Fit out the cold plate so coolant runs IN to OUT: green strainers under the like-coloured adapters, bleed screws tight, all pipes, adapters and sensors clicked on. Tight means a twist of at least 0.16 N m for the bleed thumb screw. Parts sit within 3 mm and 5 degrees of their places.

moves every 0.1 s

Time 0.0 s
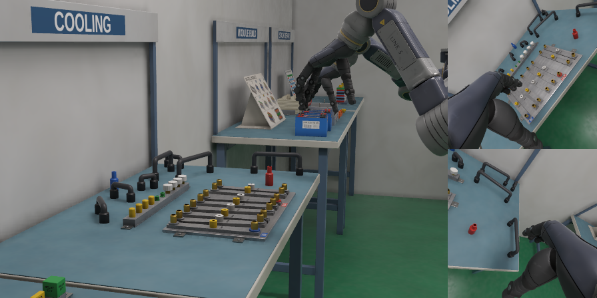C511 R573558715500600500420500560096t515488623i521606624m504606625r487607622l472604602e654541737 L559539592500600500580500439096t515512623i521394624m504394625r487393622l472396602e609548538

R502499500 L502499500
R502497500 L502497500
R501491500e500492500 L501491500e499492500
R501484500e500484500 L501484500e499484500
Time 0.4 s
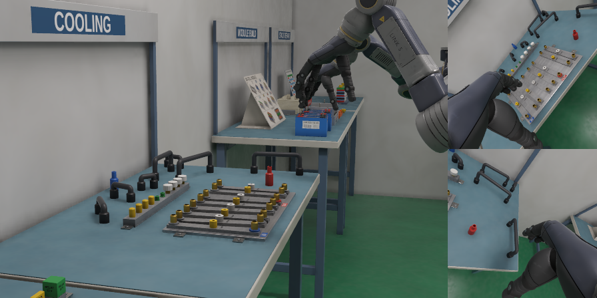C511 R573555715500600500420500560096t515488623i521606624m504606625r487607622l472604602e654540737 L559537592500600500580500439096t515512623i521394624m504394625r487393622l472396602e609546538

R502478500e499480499 L502477500e498479500
R502476501e499480499 L503475500e497478501
R502478500e499480499 L502478501e499479501
R501478500e500478500 L501478501e499478500
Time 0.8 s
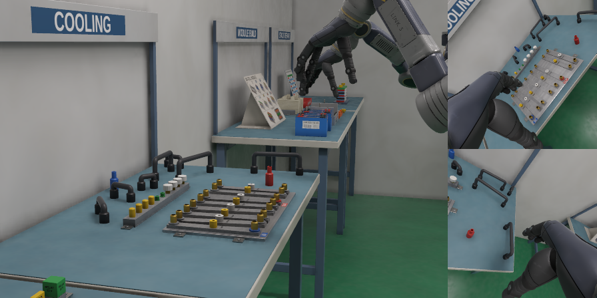C511 R573545715500600500420500560096t515488623i521606624m504606625r487607622l472604602e654530737 L559527593500600500580500439096t515512623i521394624m504394625r487393622l472396602e608537538

R501480500e500480500 L501480500e500480500
R502480500e500481500 L502480500e500481501
R502479500e500480500 L502479500e500480501
R502478501e500478500 L502478500e499479500
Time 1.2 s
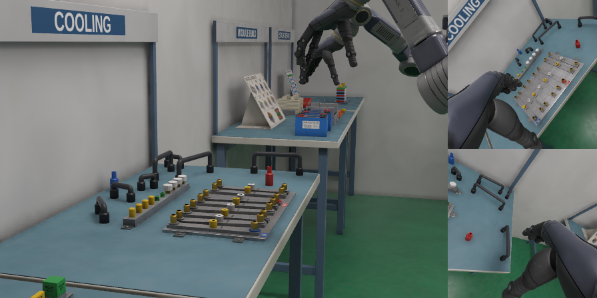C511 R573536715500600500420500560096t515488623i521606624m504606625r487607622l472604602e654521737 L559518592500600500580500439096t515512623i521394624m504394625r487393622l472396602e608527538

R502480501e500481500 L502480500e499481500
R501485500e500484500 L502484500e500485501
R501491500e501489500 L502491501e502490501
R502497500
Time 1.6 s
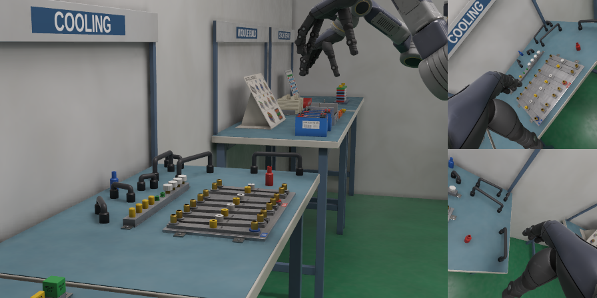C511 R573531715500600500420500560096t515488623i521606624m504606625r487607622l472604602e654514737 L559512593501600500580500439096t515512623i521394624m504394625r487393622l472396602e609521538

hold
L501499500
hold
hold
hold
